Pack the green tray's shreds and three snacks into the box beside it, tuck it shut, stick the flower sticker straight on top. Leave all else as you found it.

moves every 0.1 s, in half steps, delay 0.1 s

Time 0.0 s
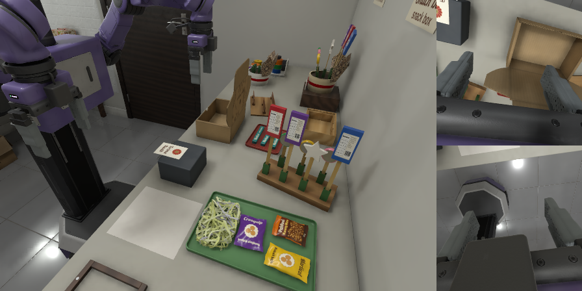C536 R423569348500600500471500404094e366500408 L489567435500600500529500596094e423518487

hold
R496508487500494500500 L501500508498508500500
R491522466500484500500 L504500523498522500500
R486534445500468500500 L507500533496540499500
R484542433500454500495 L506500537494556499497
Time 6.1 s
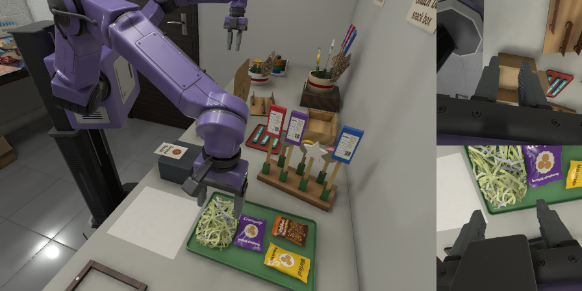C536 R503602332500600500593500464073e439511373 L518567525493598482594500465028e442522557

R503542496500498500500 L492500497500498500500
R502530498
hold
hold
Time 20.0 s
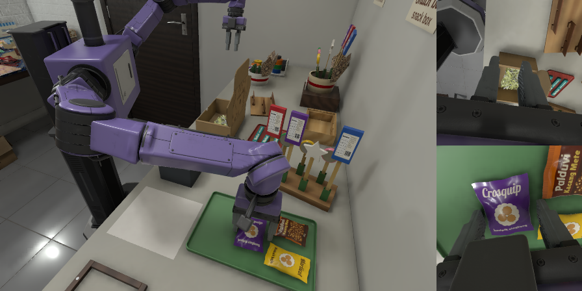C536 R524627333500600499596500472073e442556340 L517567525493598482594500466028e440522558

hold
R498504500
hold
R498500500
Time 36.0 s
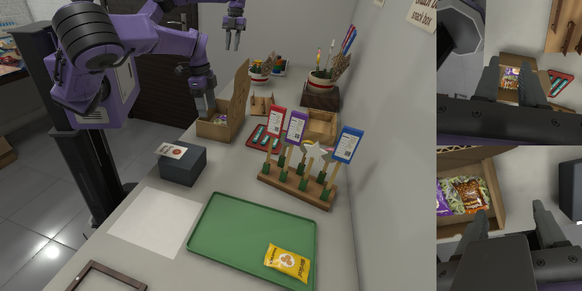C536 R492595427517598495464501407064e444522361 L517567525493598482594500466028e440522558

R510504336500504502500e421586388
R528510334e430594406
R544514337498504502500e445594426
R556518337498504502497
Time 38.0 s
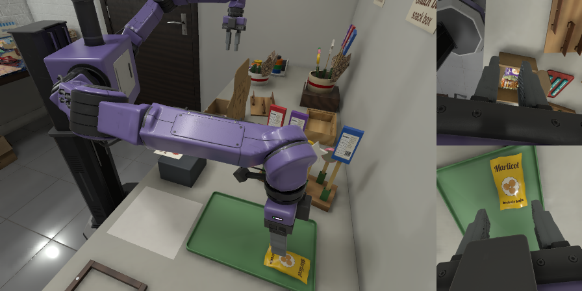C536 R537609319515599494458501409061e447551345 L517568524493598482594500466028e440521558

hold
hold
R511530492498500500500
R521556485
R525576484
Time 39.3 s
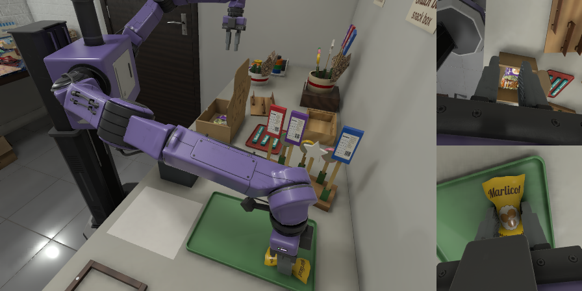C536 R542628315516598493458500409030e456560350 L517567524493598482594500466028e440521558

R500496500
R498474502
R495448505
R489420517e467462481
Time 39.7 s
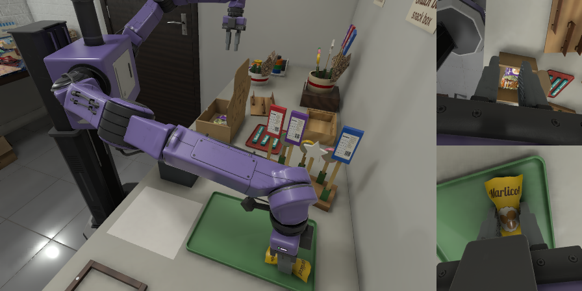C536 R542627316516598493458500409030e456560350 L517568524493598482594500466028e440521558

R479400533
R463392555
R449392579500498500500
R433404601
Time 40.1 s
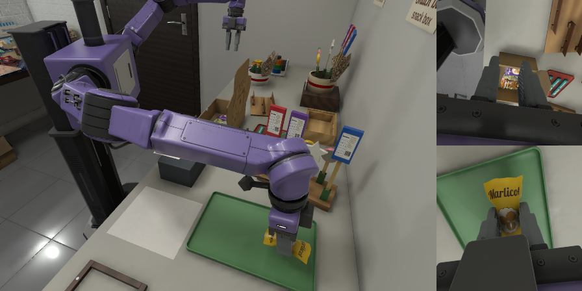C536 R539613320516598492458500409030e449552346 L517568525493598482594500466028e440522558

R422418619500498500500e410476453
R416434630500496500500
R412444636
R411454638
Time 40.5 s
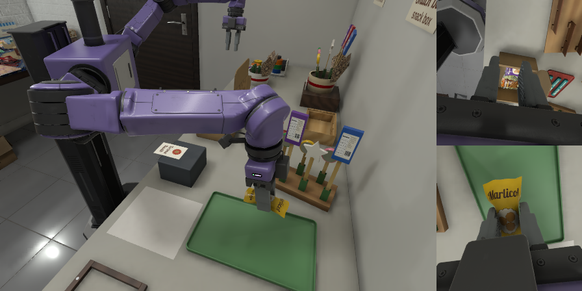C536 R528599337517598492459500409030e435547338 L517567525493598482594500466028e440522558

R409462639502498502500
R408470643502496502500e468504487
R408474643e481508491
R410476646e494504497
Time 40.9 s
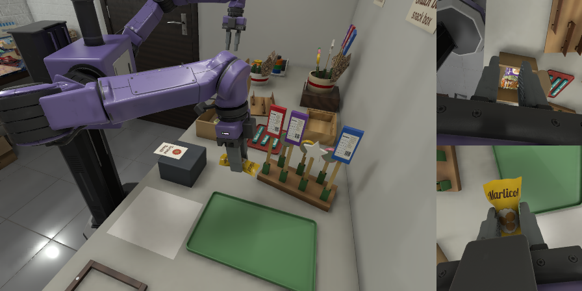C536 R514592360517598492460500408030e426547335 L517567525493598482594500466028e440521558

R412478646500498502500e505486507
R418482649502496502500e513462518
R423484652e523440532
R430488657502496502500e535422548
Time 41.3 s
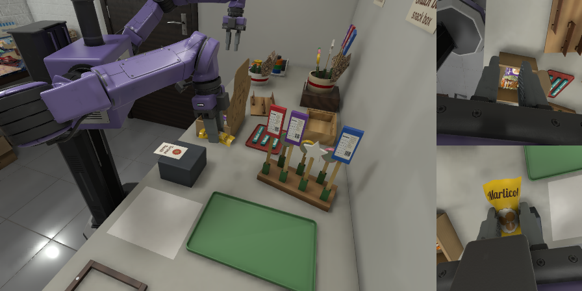C536 R500588383518598492462500408030e426545335 L517567524493598482594500466028e440522558

R440492661e546414564
R455498665e559408584
R473506668502498502500e571412602
R496514667502496502500e580422620
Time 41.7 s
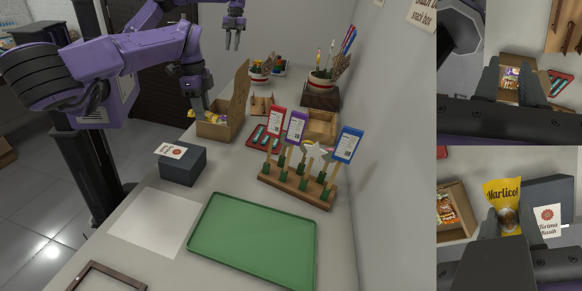C536 R490586408518598492463499407030e432532344 L517567524493598482594500466028e440521558

R521522663e584434635
R546532657
R567542648
R577552640e589508638
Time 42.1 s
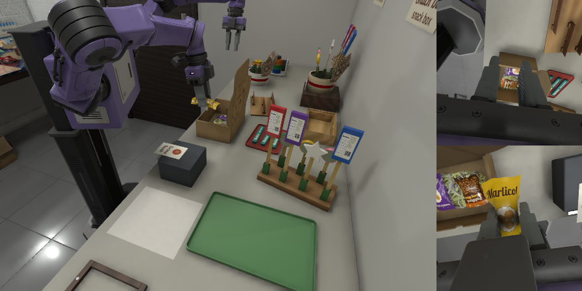C536 R492589434517598492464498407030e445520365 L517567525493598482594500466028e440521558

R579558630
R566564606
R550562581
R531546549
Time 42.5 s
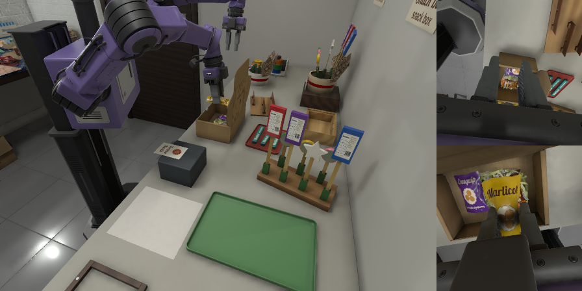C536 R504597454516598492464498407030e458522386 L517568525493598482594500466028e440521558

hold
R507512509
hold
hold
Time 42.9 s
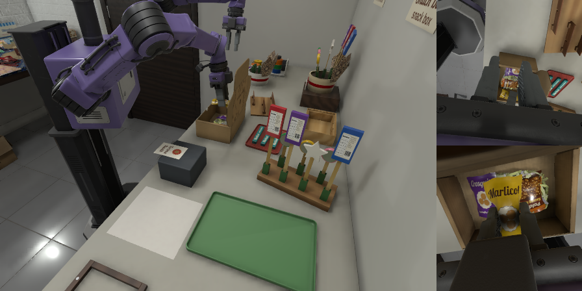C536 R508603460517598493465499406030e462525393 L517567525493598482594500466028e440521558

hold
hold
hold
hold
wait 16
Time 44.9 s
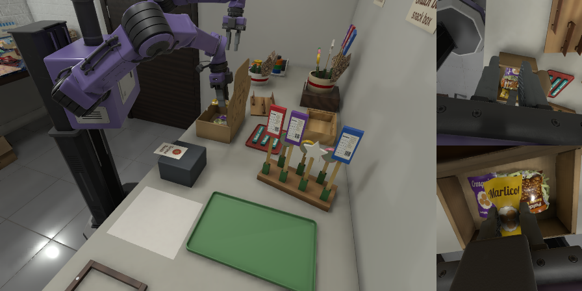C536 R508603460517598493465500406030e462525393 L517567525493598482594500466028e440521558

hold
hold
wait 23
R498526502e510514500
R497552504502500500500
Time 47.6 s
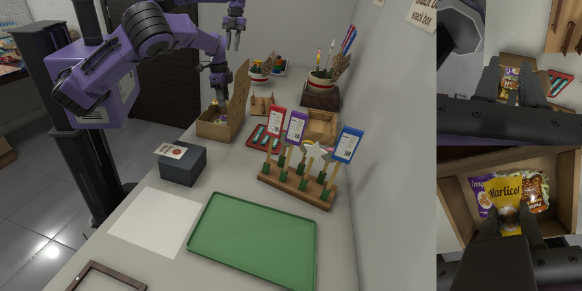C536 R508603460517598493465500406030e462525393 L517567525493598482594500466028e440521558

R497572504
R500576502
R500568500
R502558500502500500525e517528505
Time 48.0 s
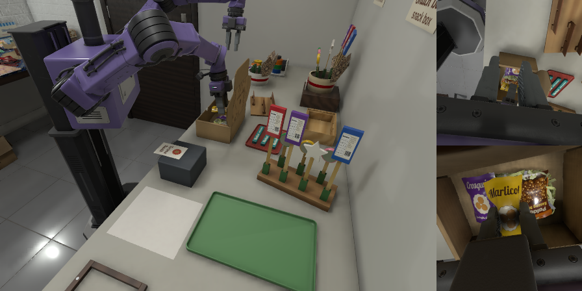C536 R508613461516598494465500406030e465529393 L517568525493598482594500466028e440521558

R502538500
R500520500
R500506500500500500500
hold
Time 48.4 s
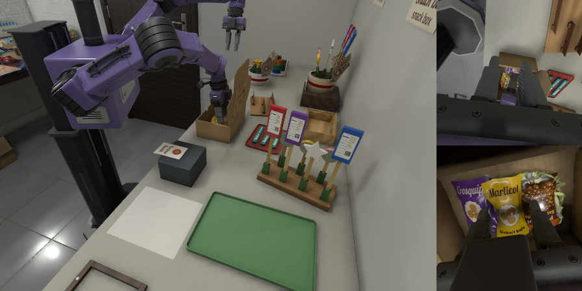C536 R508620461516599495465501406055e467532394 L517568525493598482594500466028e440521558

hold
hold
hold
hold
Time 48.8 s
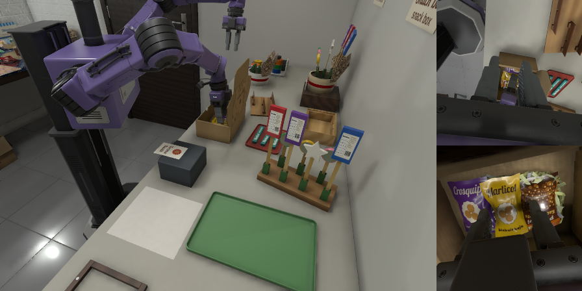C536 R508620461516599494465500406055e467532394 L517567525493598482594500466028e440521558

hold
hold
hold
hold
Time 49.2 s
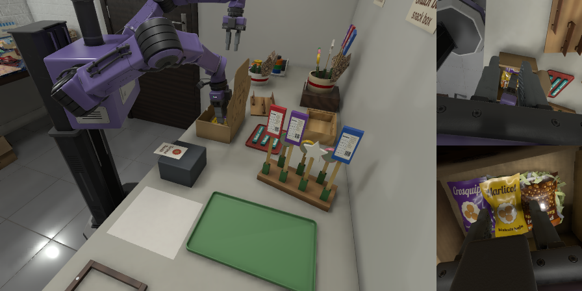C536 R508620461516599494465500406055e467532394 L517567525493598482594500466028e440521558

hold
hold
hold
hold
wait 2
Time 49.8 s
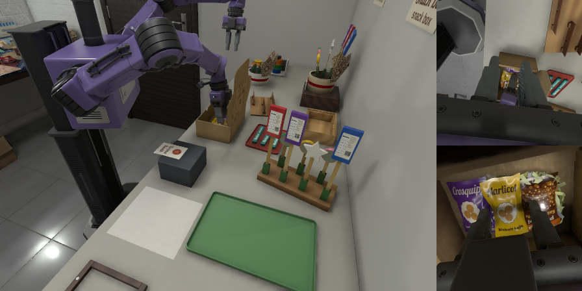C536 R508620461516599494465500406055e467532394 L517567525493598482594500466028e440521558

hold
hold
hold
hold
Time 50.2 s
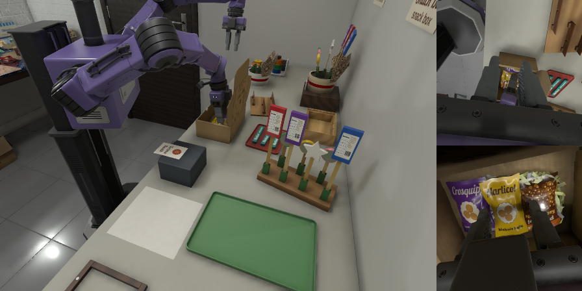C536 R508620461516599494465500406055e467532394 L517567525493598482594500466028e440521558

hold
hold
hold
hold
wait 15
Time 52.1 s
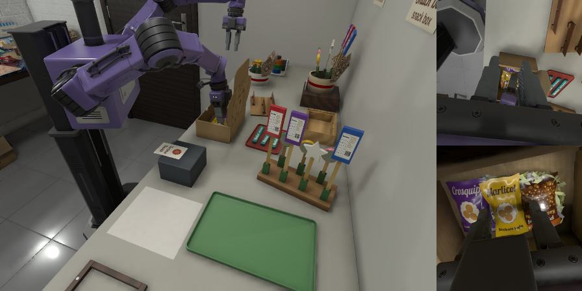C536 R508620461516599494465500406055e467532394 L517567525493598482594500466028e440521558

R498470500 L503488496500492500500
R496436501500498500500 L506476491500482500500
R493404503500492498500e475464482 L508464487500472500500
R491390503503484496500e472466473 L510458485500468500500
R496400501505466495500e478478460 L510458485500470500500
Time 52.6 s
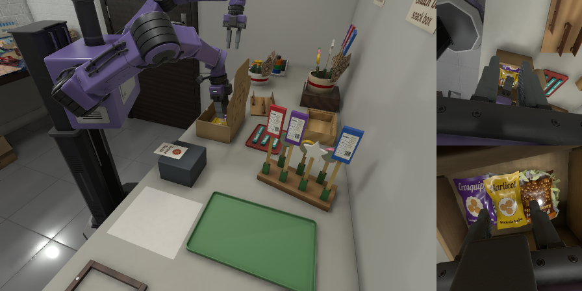C536 R508612461517598495466501406055e465528393 L518565524495598482596500474028e440520556

R500418502506450491500e484492451 L510462485500478500500
R502436502506438489500e491504444 L508472489
R502446502506434487496e495514442
R502450502508432487500
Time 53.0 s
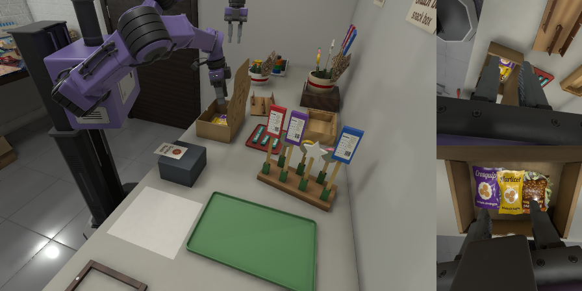C536 R507598461521598502489504401055e461526386 L519558521497598481599500487028e440518552

R502452502508432487495
R500452500508430485500
R498452498508430485495e497534445
R496452497508430485500e497538445
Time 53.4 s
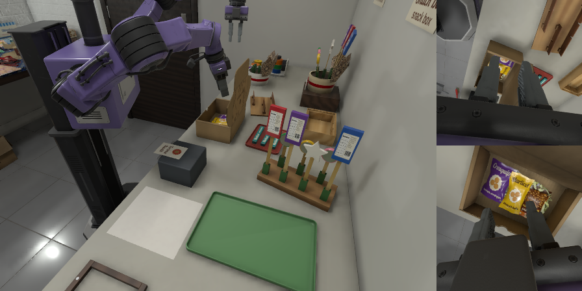C536 R508590462525596515527508404046e461529377 L519558521497598481599500488028e441518552

R497454495508430487495e498538451
R495454493508430487500e497536455
R493454491508430487496e496536459
R492454489508432485500e496536461
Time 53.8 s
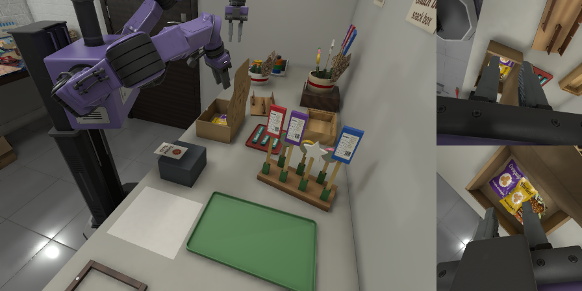C536 R507582461524593530563509423036e460535368 L519558521497598481599500488028e441518552

R492456487508432485497e497536465
R490458484508430487500e498534471
R491458482508430487500e498532475
R490454476508434487500e495524479
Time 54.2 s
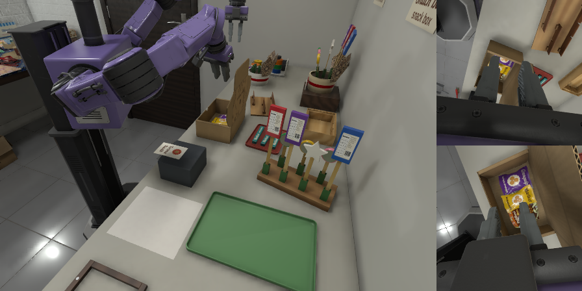C536 R506575459517589542588506452029e460541362 L519558521497598481599500488028e441518552

R486450471508440489500e495520481
R486442463506458491500
R486438459
R489452468
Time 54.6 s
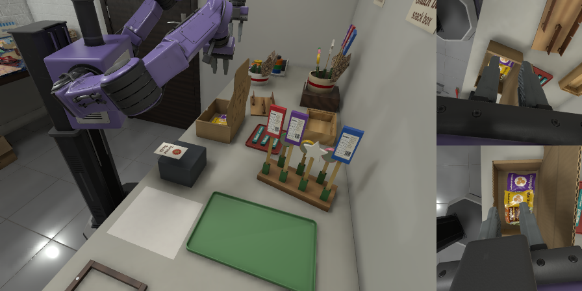C536 R504567455507587550599501484029e459544359 L519558521497598481599500488028e441518552

hold
hold
hold
hold
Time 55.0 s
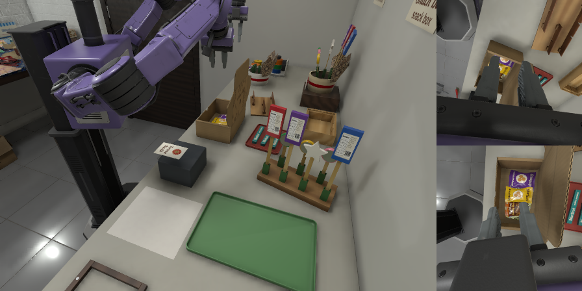C536 R502561451506586550599500488029e457543357 L519558521497598481599500488028e441518552

hold
B498500495
B494500481
R498498498 L498500498 B488500463
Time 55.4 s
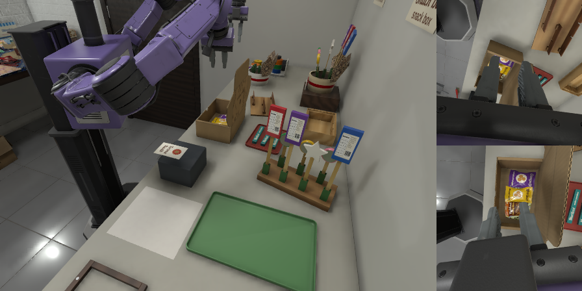C536 R502561450506586550599500488029e456543357 L519558521497598481599500487028e441518551

R497498493 L497498493500500498500 B483501447
B481501440
B482501442
B485501453
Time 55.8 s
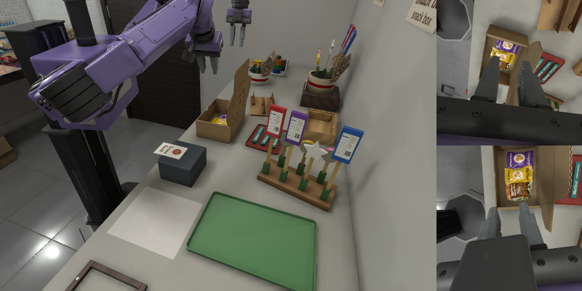C536 R493561433513586549597500474029e434543347 L520558500495598481596500474028e446518542

B490500469
B496500488
R503502505 L503502505
hold
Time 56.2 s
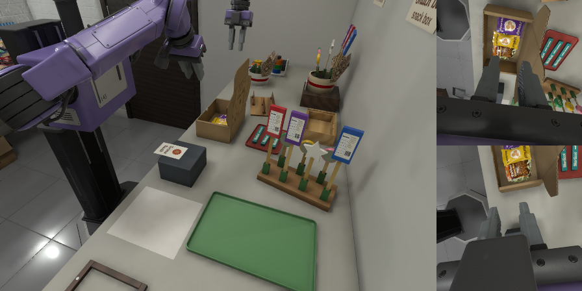C536 R485561422518586547593500464029e417543342 L518558486494598482593500464028e449518535

R502500502
hold
hold
hold
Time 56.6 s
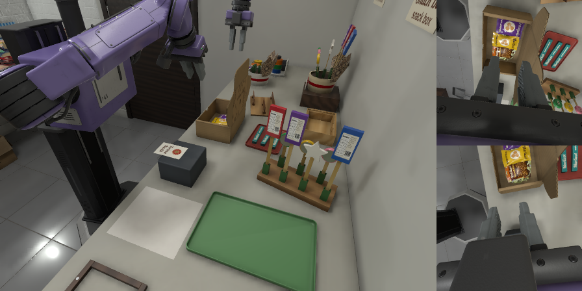C536 R485561423518586547594500465029e418543343 L519558487493598482593500464028e449518536

hold
R528514488 L526516504
R559530475 L551532508
R595548461 L581554513
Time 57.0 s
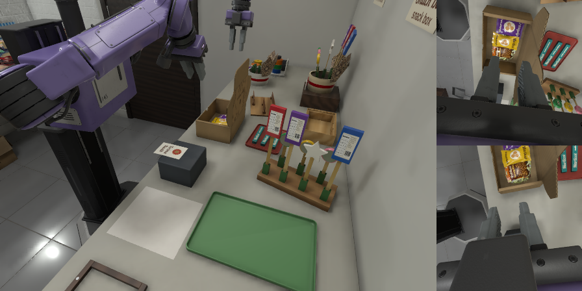C536 R486561423518586547594500465029e419543343 L519558487494598482593500464028e450518536

R614562455e548530528 L597570513
R605574462498500500500e547536526 L583582511
R581582476e539540520 L556588505
R551582500e530538515 L527586498
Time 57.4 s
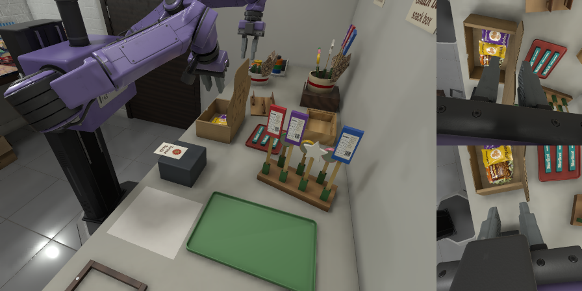C536 R502570416517586547594501465029e425547347 L533568489493598482593500464028e459527528

R531580521500500498496 L507582493500500498496
R519576531 L500576490
R515566533500502500500 L496568489
R510546524 L497548491
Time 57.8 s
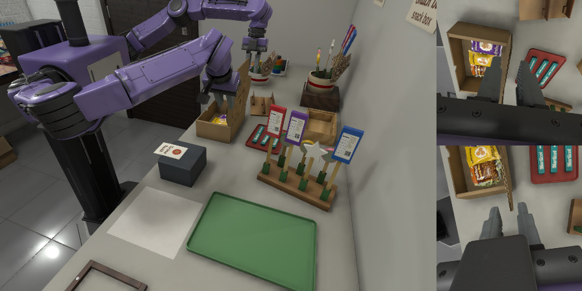C536 R509583418517587547594500465025e429553349 L536582488493598482593500464024e462532529

R504522515500500500475 L497524495500498500476
hold
hold
R500502502500500500500 L500502498
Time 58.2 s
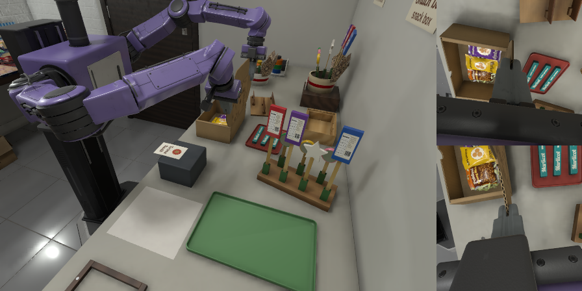C536 R510589421518587547594500465002e431554350 L536587487493598482594500465002e462532530

hold
Le507512509
Le511524520
Le514534527
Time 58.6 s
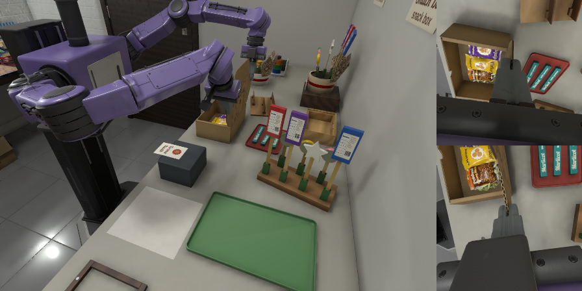C536 R510589421518587547594500465002e431554350 L536587487493598482594500465002e462533530

Le514540527
Le514542525
Le515542521
R500502502500504500500 L498502498500498500500e513540520
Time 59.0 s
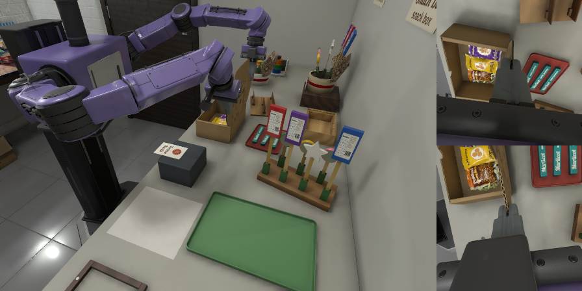C536 R510589421518587547594500465002e431554350 L536587487493598483594500465002e464538534

R495502503500514500500 L494502499500486500500e504524525
R489502506500530500500 L488502500498470500500
R482502511500548500500e477486480 L482502501498452500500
R479502515502562500500 L478502500498438500500
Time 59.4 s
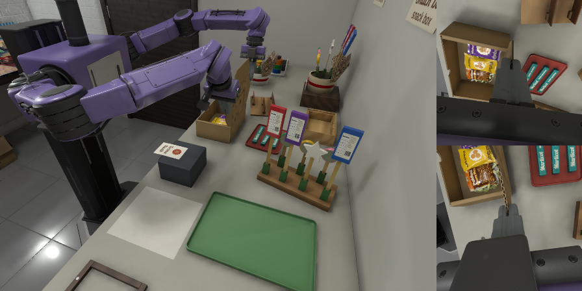C536 R510589421521587545591499459002e430553349 L535587488495598482596500471002e465542538

R479502519502572500500 L474502500500428502500
R478502523502578502500 L472502498500422502500
R479502527502580502500e493446517 L471502493500420502500
R481502529500580502500e503442531 L471502491500418500500
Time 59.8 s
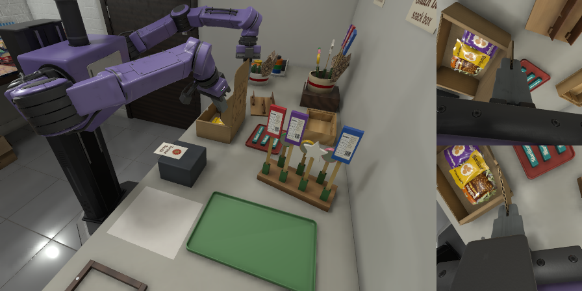C536 R506589423536586535570499428002e426548347 L531587488502598481600500507002e461539545

R485502530500580500500 L472502487500418500500e473470520
R489502533500580500500 L472502485498418500500e476470512
R491504533500578498500 L472502483498420498500e474468508
R491506533499576494500 L472504483497424495500
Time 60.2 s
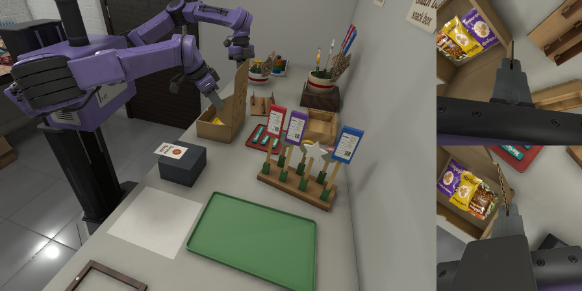C536 R503589428548586515531499405002e426538352 L527587487510598484586499550002e456534549

R491508533500570490500 L472506485493430491500
R489510533499564484500 L472510487490434486500
R485514530498556475500e508446590 L469512489485442479500
R483518528495550469500e506452592 L469516493484450475500
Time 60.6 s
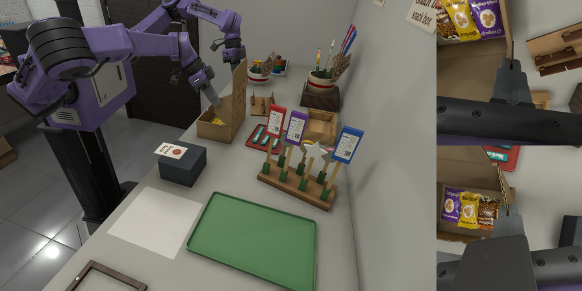C536 R502589433555583494491498400002e429527366 L522588484521597487559498581002e451528551

R480522525494540465500 L468520499480462471500e457488544
R478524521492530460500 L467524503479470466500e461504553
R475528516490518458500 L468528507480482462500e462516561
R476532512487510455500 L470532509480490460500e464524561
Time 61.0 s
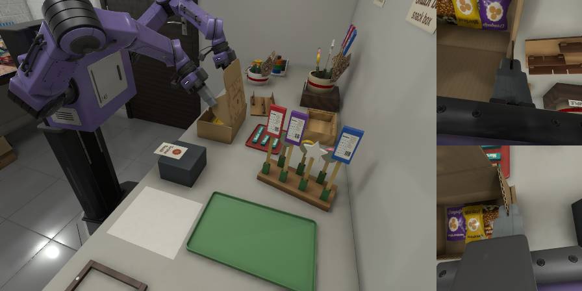C536 R499592438566571476467499406002e430520381 L517591483541590484538499593002e444525557

R476532508485504457500 L472534510482496461500e469530556
R479532507485502457500 L474534510484498463500e476536551
R483528503486502461500 L478532509487500468500e485542544
R486524502489502468500 L483526505488500472500e492542537
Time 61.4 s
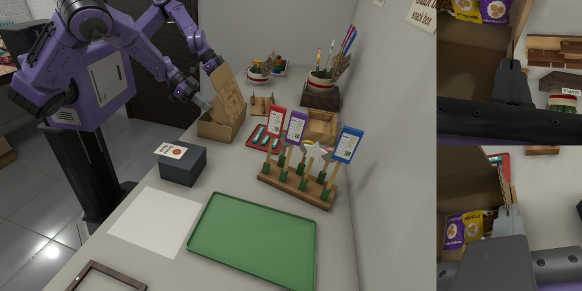C536 R495598440580551469464500407002e429517395 L513596485562575477534500594002e439530567

R492516501494500477500 L489518504493500483500
R496508499496500487500
hold
hold
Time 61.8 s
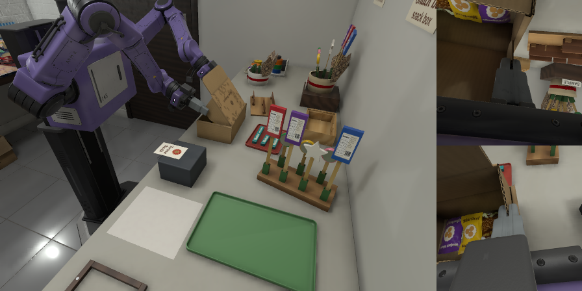C536 R493601440586539467464501407002e429517405 L510599485571565474534501594002e438535571

hold
hold
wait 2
L500502500500500502513
hold
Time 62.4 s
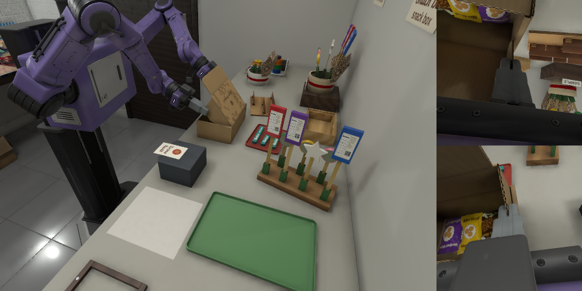C536 R493601440586538467464501407002e429517405 L510599485571565473534500594002e438535572

hold
hold
L494494501
L475474506504502503500
